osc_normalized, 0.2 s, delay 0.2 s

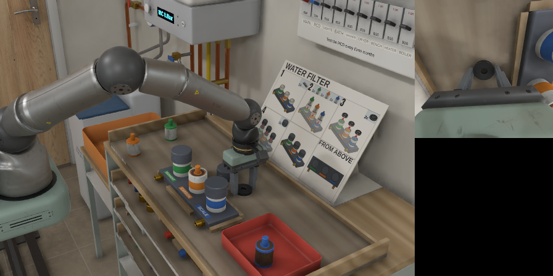R 564 -261 25, 0 0 -100, -100 0 0, 48. Camera -64 -1145 752, 44 76 -47, 86 -50 0

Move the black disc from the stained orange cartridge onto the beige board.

[0.000, 0.000, 0.000, 0.000, 0.000, 0.000, -0.19]
